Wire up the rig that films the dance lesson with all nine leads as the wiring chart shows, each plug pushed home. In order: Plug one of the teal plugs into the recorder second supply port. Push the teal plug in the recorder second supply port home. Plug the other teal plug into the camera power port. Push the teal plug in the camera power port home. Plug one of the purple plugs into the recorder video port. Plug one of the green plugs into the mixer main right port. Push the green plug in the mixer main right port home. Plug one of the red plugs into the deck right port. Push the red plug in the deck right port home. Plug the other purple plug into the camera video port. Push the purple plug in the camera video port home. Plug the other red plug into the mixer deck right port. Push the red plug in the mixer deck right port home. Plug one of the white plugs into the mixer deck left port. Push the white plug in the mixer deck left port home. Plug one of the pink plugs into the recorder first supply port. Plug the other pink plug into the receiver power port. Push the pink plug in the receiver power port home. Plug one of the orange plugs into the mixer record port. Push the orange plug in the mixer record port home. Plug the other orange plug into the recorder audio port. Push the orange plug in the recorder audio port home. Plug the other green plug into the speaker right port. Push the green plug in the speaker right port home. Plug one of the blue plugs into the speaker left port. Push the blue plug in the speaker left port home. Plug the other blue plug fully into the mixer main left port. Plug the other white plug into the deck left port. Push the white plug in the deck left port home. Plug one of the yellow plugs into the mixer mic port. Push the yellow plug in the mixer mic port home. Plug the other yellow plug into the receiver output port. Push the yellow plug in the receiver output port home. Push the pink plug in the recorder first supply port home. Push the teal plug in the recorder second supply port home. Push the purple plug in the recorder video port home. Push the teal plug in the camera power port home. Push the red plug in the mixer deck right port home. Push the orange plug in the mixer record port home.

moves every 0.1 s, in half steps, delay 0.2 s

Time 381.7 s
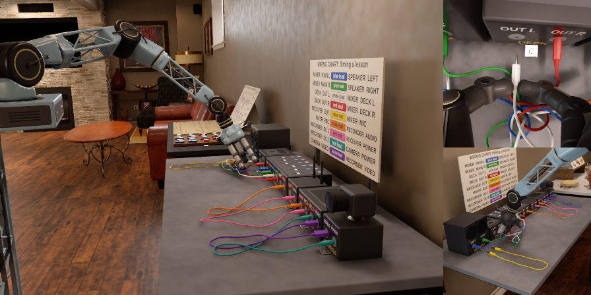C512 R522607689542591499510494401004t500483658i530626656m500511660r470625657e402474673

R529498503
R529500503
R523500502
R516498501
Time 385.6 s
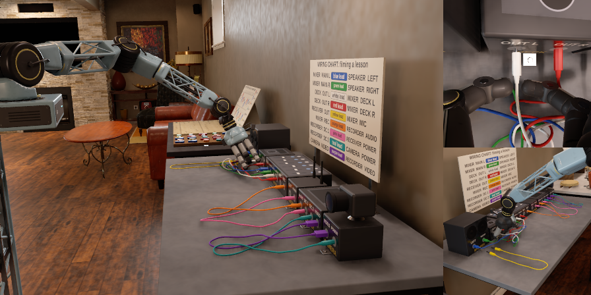C512 R527610689543589488505485401010t500482658i530625657m500516661r470621660e400488676

Rt500502500m500498500
Rt500505500m500494500
hold
Rt500505499m500494499
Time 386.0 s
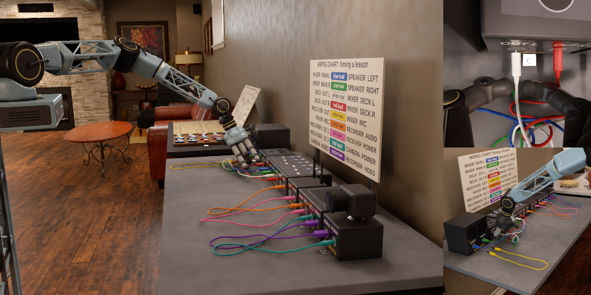C512 R527610689543589488505485401007t500484658i530625657m500514661r470621660e400488676

Rt500504499m500494499
Rt500504499
Rt500500499m500497499
Rt500506496i500498502m500490494r500502498
Rt500510494i500493506m500484490r500497502
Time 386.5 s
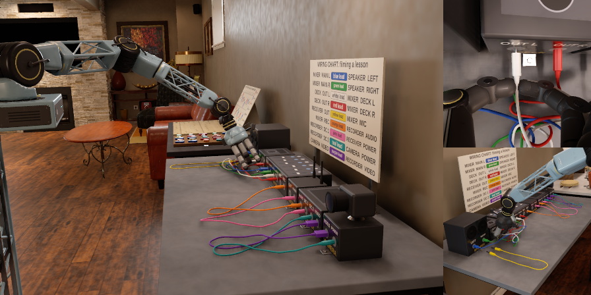C512 R526610689543589488505485401000t500487659i530625657m500510661r470621660e400488676

Ri500491508r500494505
Ri500491507r500493505
Ri500492506r500495504
Ri500492506r500495503
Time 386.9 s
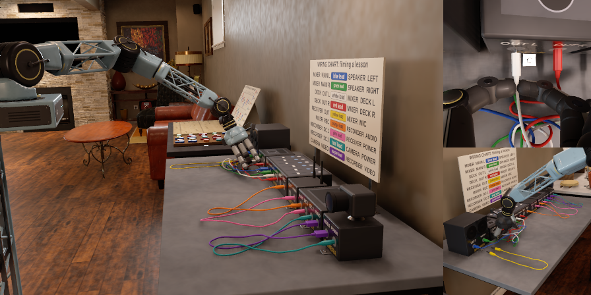C512 R527610689543589488505485401000t500487658i530618663m500509660r470614666e400488676

Rt500509494i500492505r500494504
R503500500t500510494i500492505m500484490
R507500500i500495503m500483490r500494503
R512500501i500494503m500483490r500496502
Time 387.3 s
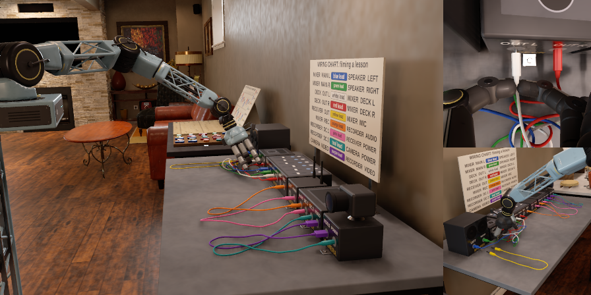C512 R527610689543589488505485401000t500487658i530608670m500509660r470608670e400488676

R516498501t500512493m500480488r500497502
R519498501t500514491i500495502m500478485r500495502
R522498501t500515490i500495502m500475483r500496502
R524498500t500517489i500495502m500473481r500498501
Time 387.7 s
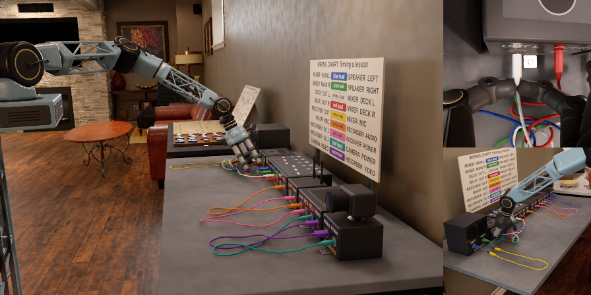C512 R527610690543590488505485401000t500488657i530601673m500509659r470604673e401489676

R526500498i500495502m500472481r500496502
Rr500496501
R521496498r500497501
R518490498r500497501
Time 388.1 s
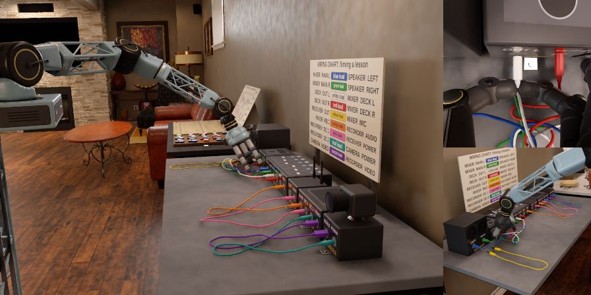C512 R529610690543589488505485401000t500489655i530596676m500509658r470599675e402490675

hold
R518494498
R517494500
hold
Rt500516491
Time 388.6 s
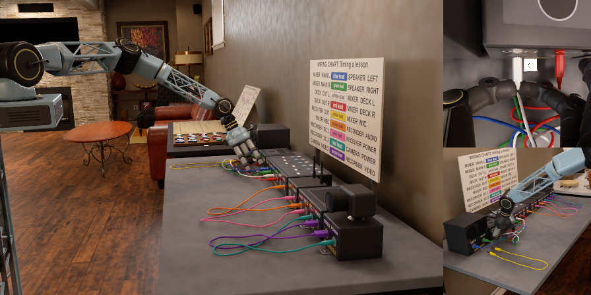C512 R529610690544589488505484401000t500489655i530595676m500509658r470595676e401490676

hold
Rm500473482
R511494498t500511495i500508497m500480488r500507496
R504494498t500501500i500520489m500494497r500517491
R502494497t500494503i500522487m500505502r500523487
R500496497t500494503i500518488m500507502r500520487
R497496498503500502500t500494502i500514489m500507502r500514489
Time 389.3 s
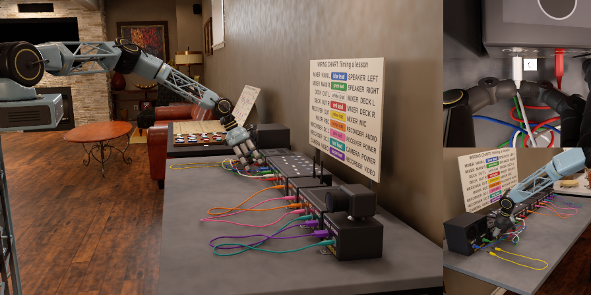C512 R528610690544589488505485401000t500487656i530607670m500510659r470606671e401489676

R490496498506500502500m500505501r500508493
R491496496t500499500m500501500
R492498501502500501500
R496500499r500501499
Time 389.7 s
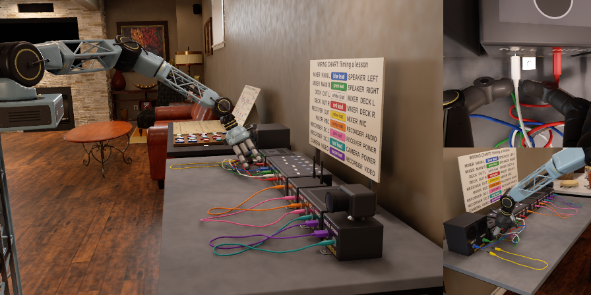C512 R527609689543590491505487401011t500482658i530623659m500516661r470623658e401486675

hold
hold
hold
Rt500502500m500498500
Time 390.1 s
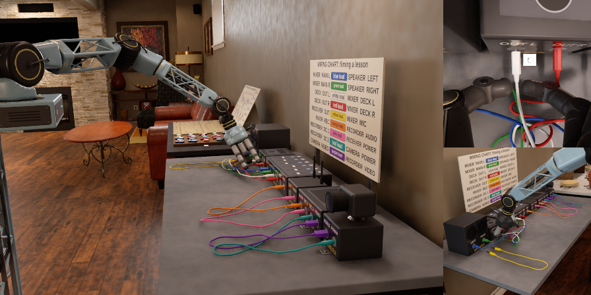C512 R526609689543590491505487401011t500482658i530623659m500516660r470624657e401485675

Rt500505500m500495500
R500502500m500495500
Rt500505500m500495500
Rt500504500m500495500
R501498498t500504500m500494500
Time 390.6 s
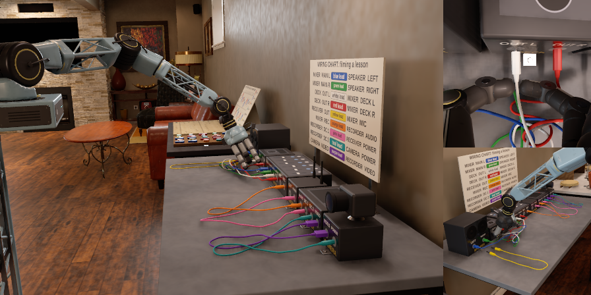C512 R526609689543590491505487401003t500486658i530623659m500512660r470624657e401486675

Rt500505499m500494499
Rt500504497i500501499m500493496
Rt500511493i500498501m500483489r500494505
Rt500517488i500495504m500474481r500493506
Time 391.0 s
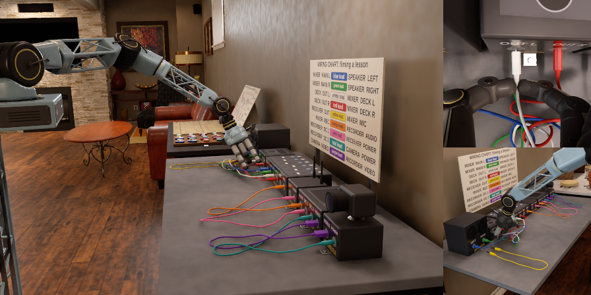C512 R526609689543590491505487401000t500487659i530623659m500510662r470624657e401486675

Rt500515489i500492506m500476483r500492506
Rt500511493i500492506m500483489r500492506
Rt500508495i500496503m500486492r500492506
Rt500506497i500501499m500490495r500492505
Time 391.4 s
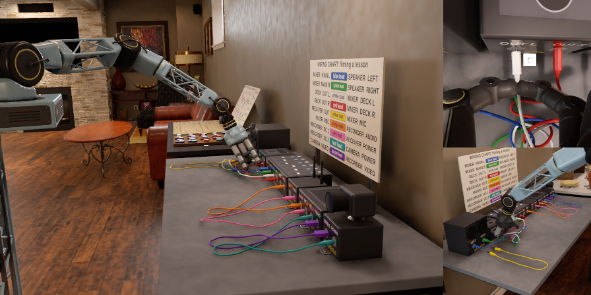C512 R526609689543590491505487401000t500490657i530612667m500506659r470617663e401486675

Rt500504498i500505496m500493497r500492505
R504500501t500502499i500508494m500496498r500498501
R510500500i500510493r500504498
R514500500t500503498i500510492m500494497r500506496
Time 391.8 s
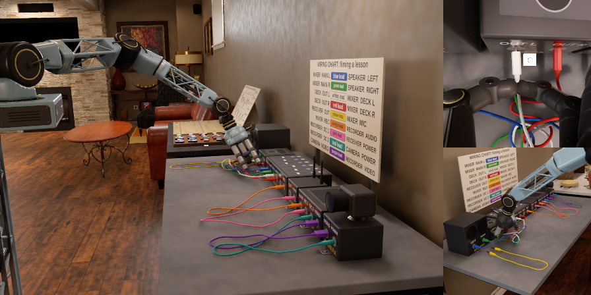C512 R526609689543590491505487401000t500489658i530608670m500507660r470608669e401486675

R516500501t500504498r500505497
R519498501m500493497
R517500500m500492497
R517498500t500505498m500491496
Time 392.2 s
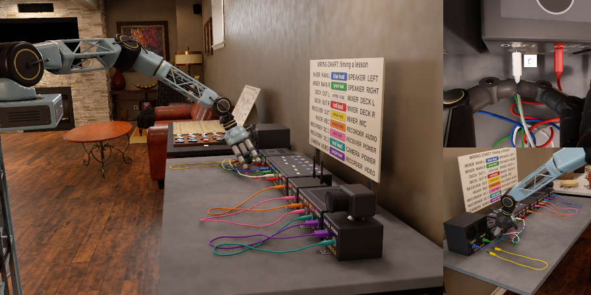C512 R527609690543590491505487401000t500489657i530613666m500507659r470613666e402487675

R519498501i500505496r500499501
R519496501t500506497m500490495r500498501
R519496501m500489495
hold
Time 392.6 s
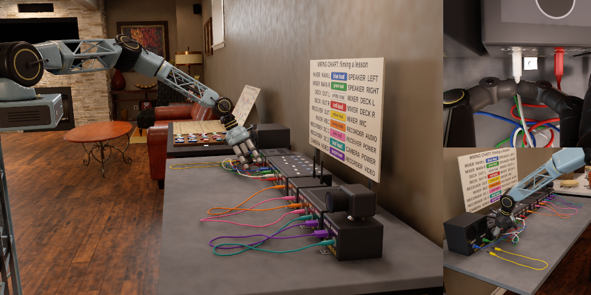C512 R528610690543590491505487401000t500489657i530613667m500507659r470614666e402487675

R520498499t500507496i500503497m500488494r500499501
hold
Rt500508496i500503498m500487493r500497502
hold
Rt500509496i500504497m500485493r500497502
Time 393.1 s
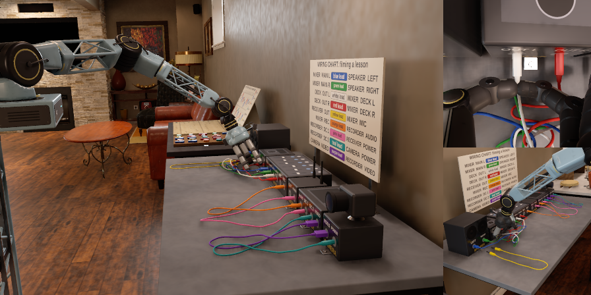C512 R528610690543590491505487401000t500490656i530612668m500507658r470612667e402487675

R519496501
R511496498t500503498i500503497m500492496r500503498e501504498
R504496498t500493501i500505496m500505500r500510492
R501496498t500486503i500506495m500515502r500515489
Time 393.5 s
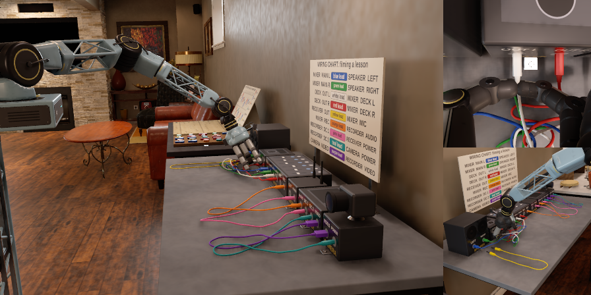C512 R528610690543590491505487401000t500490657i530614666m500507658r470609669e402488675

R500494497t500485502m500517502
R497490498t500487501i500505496m500513501r500507494
R493484500t500494499i500505496m500505500
R492478501t500499499i500505496r500501499
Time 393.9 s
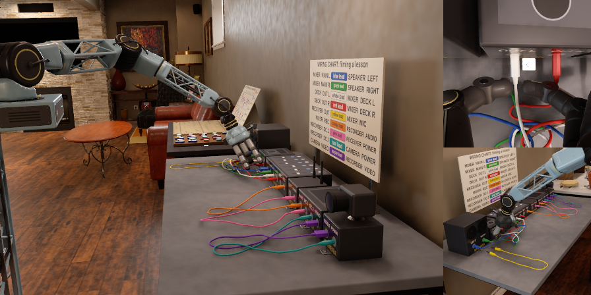C512 R528609689543590491505487401020t500477659i530616664m500521660r470624658e401486675

R490472500i500505495m500499500r500505496
R483456500500496503500i500504496r500505496
R472444502500488507500i500504496r500503497
R457442506499474512500
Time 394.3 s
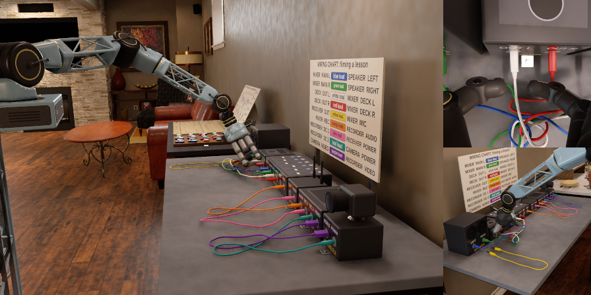C512 R526604689543590491506488401026t500474657i530621660m500524660r470623658e399480676

R447448509497462515500
R445464513495450518500r500503497
R445480515492442519500
R450492516490438518500i500505496e525442464
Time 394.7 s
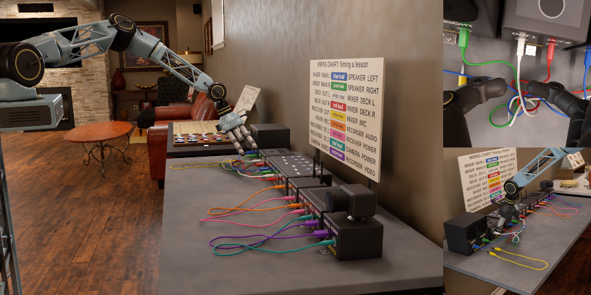C512 R516592691537593499528488405025t500475658i530621660m500523660r470622659e399460671

R451496517490438518500e525458468
R451498517490438515500
R453498518488438514500i500501499
R457498519486438512500
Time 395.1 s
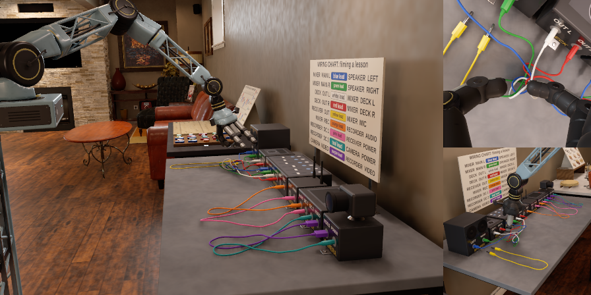C512 R505591695525597506568487428025t500475658i530624657m500523660r470622659e403449664

R465498519485438511500
R476500517483438507500
R485502518481438506500
R490504518480438503500
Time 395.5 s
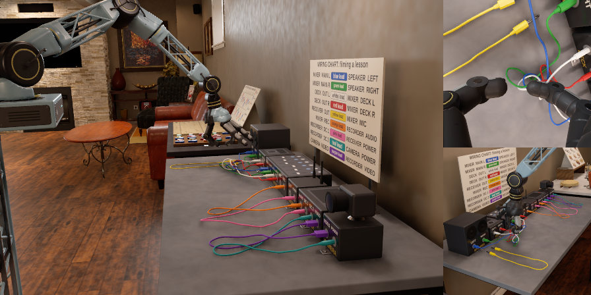C512 R496590699515599505594487468025t500475658i530625657m500523660r470622659e406447661

R495506518482440502500
R496504519481440499500
R499504519481440496500
R501506520480440493500
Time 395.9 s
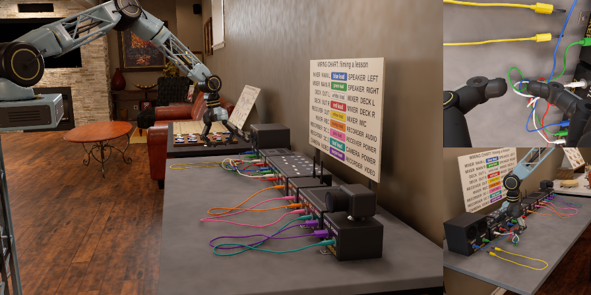C512 R494591703513599497598488515025t500475658i530625657m500523660r470622659e406450662

R502508518481438492500e480514518
R505506518484438489500
R506508516486438488500
R507512517488440486500
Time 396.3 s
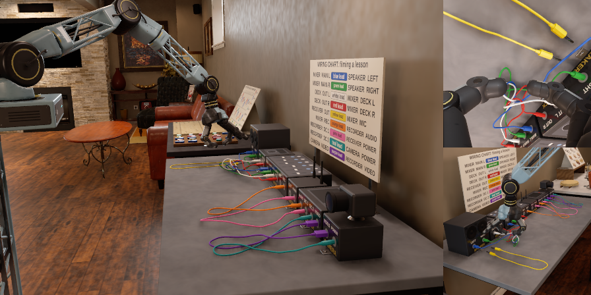C512 R495593707521597491580488558025t500475658i530625657m500523660r470622659e403453666

R513514516490438486500
R518522515493438485500
R528528512495438487500
R532532513498438489500
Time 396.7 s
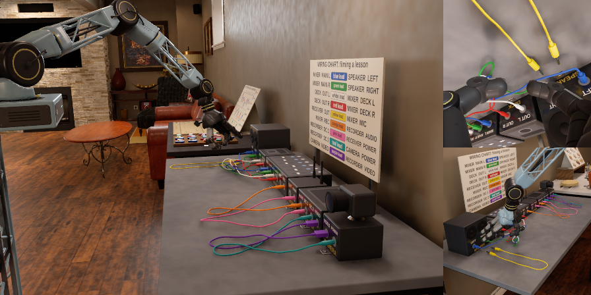C512 R497595711533594496545488589025t500475658i530625657m500523660r470622659e403453666

R534534511500438490500
R531530507501446491500
R524524507503458492500
R514512505503478495500
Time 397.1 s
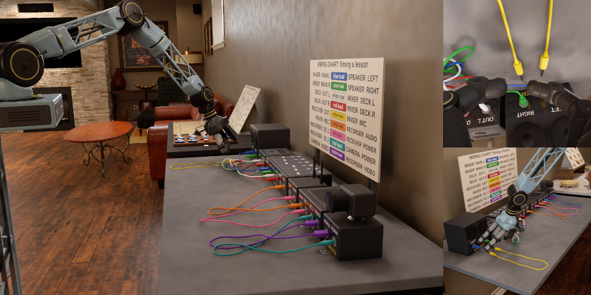C512 R504602714539591510500489599025t500475658i530625657m500523660r470622659e414455660

hold
hold
R498500499500500500500
R501504498
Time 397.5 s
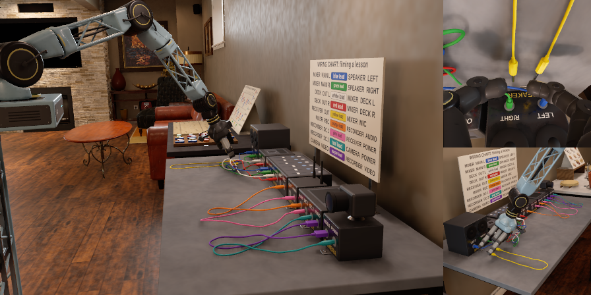C512 R507604715540590517486488598025t500475658i530625657m500523660r470622659e417456657

R500522500
R500542500
R500548500500502500500
R500540500
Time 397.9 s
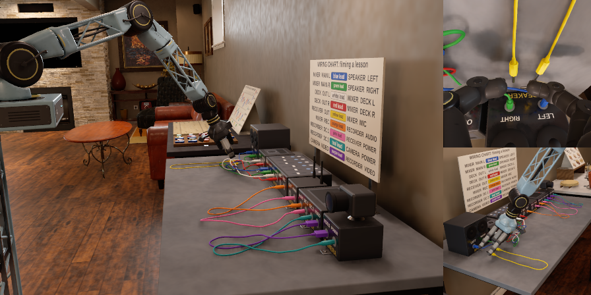C512 R507607715540590517486488598025t500475658i530625657m500523660r470622659e418459658

R500528500
R500522497
R501512498
R498506499
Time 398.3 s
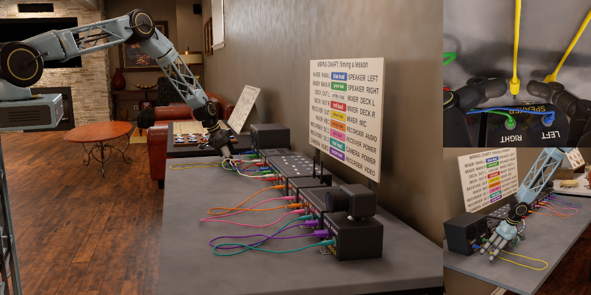C512 R507615715540590516486488598025t500475658i530625657m500523660r470622659e419465660

hold
Rt500499501
Rt500500501m500498500r500502498
Rt500504501m500495500
R498504499
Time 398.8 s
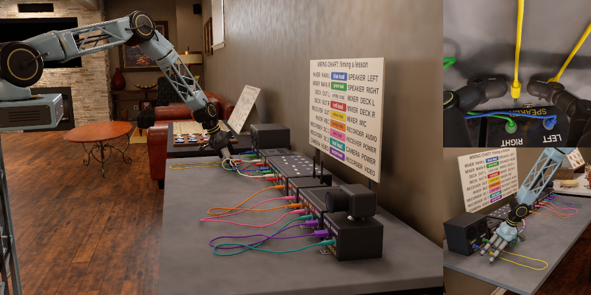C512 R507616715541590516486489598024t500475657i530625657m500523660r470622659e418465660

Rm500495500
Rt500503501m500495500
Rm500495500
Rt500503501m500495500
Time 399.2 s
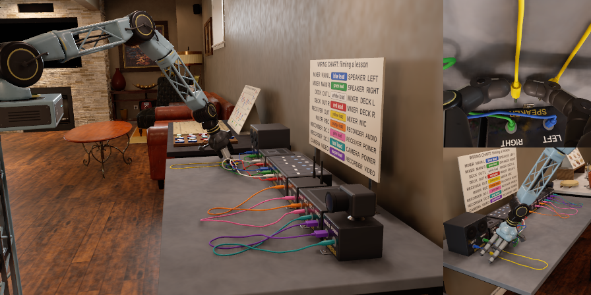C512 R507616715541590516486489598014t500479657i530625657m500517660r470621660e418465660

Rt500503501m500495500
Rt500503501m500495500
Rt500501499i500499501m500495497
R500504500t500501499i500497503r500501499
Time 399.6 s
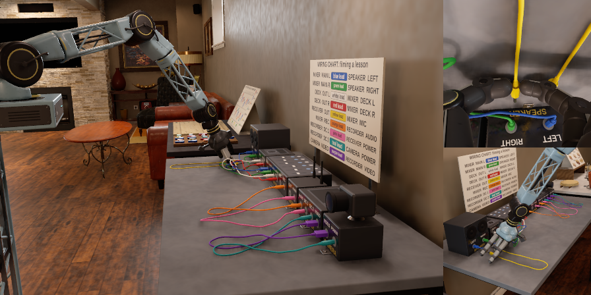C512 R507616715541590516486488598008t500482658i530625657m500513661r470621660e418465660

Rt500503499i500496503m500494497
Rt500504499r500499500
Ri500498502m500493497
Rt500505498i500495504m500492496r500500499
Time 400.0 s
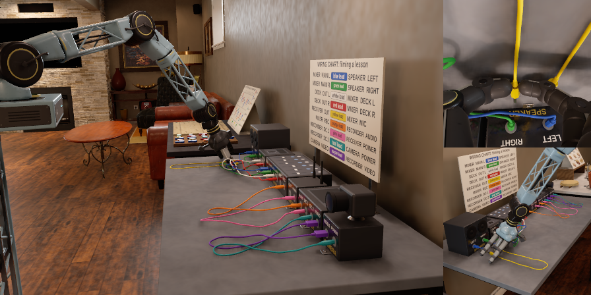C512 R507616715541590516486488598007t500481657i530621660m500512660r470619662e418465660

hold
Rt500506497i500498502m500491495r500503497
hold
Rt500507497i500503497m500489494r500504497
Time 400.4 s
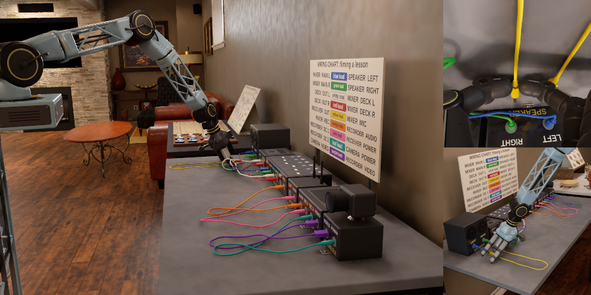C512 R507616715540590516486488598007t500481658i530615665m500512660r470614666e419465660

R494502498
R488500496i500501499m500487493r500504497
R481498496t500508496
R478496497500500500500
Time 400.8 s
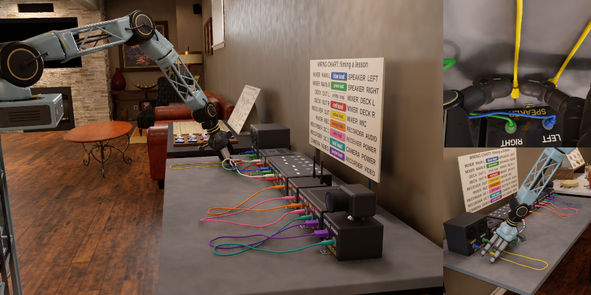C512 R506616715540590517486488598007t500482658i530614666m500512660r470616664e418464660

R472494495t500509495i500502498m500486492r500499500
R467494494t500510495i500502499m500485491r500499501
R465496495i500500499m500484491r500497502
R468494497i500499501m500485492r500498502
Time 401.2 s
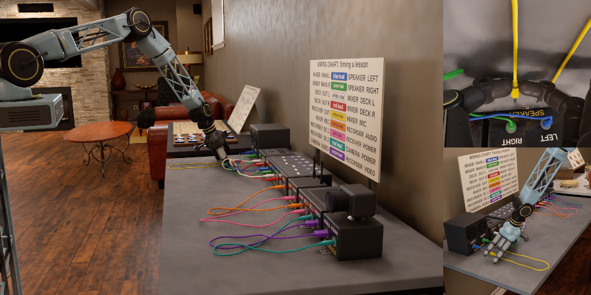C512 R500615714540590517486488598007t500482658i530613667m500512660r470614666e414461661

R472488498i500495503r500497502
R478480497i500492505m500485491r500497502
R488478496i500495503
R494480498r500496502
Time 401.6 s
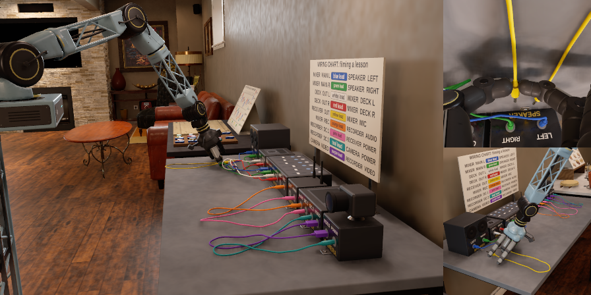C512 R494612713541590517486488598007t500482658i530607671m500512661r470610669e410457663

R497488500
Ri500506496r500496502
Rr500494503
hold
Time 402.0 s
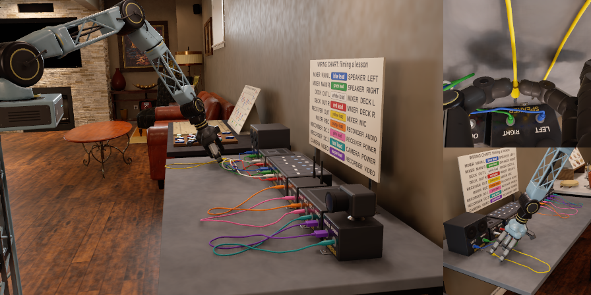C512 R493610713540590517486488598007t500482658i530602674m500512661r470606671e409454663

R498498499r500494503
R489492495r500495502
R478484489r500495502
R465476483
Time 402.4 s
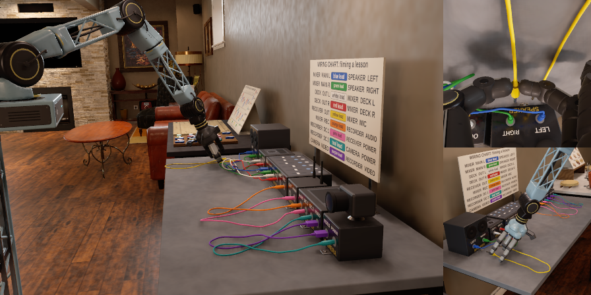C512 R492609712540590516486488598007t500482658i530603673m500512661r470599674e408453663

R461470480r500497501
R457470467500502500500
R459468454
R465472431
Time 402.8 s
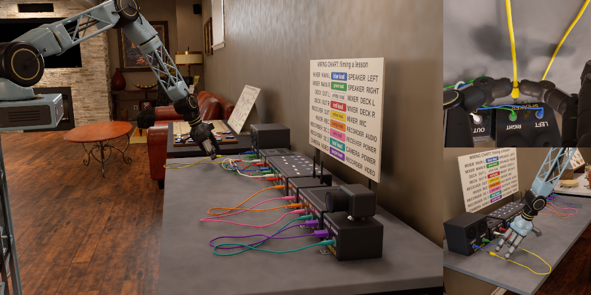C512 R484603708541590517487488598007t500482658i530603673m500512661r470595676e402445663

R477478415t500511494m500483490
R485482404t500513493m500481488
R490482403t500514491m500478485
R497486400t500516490m500475483
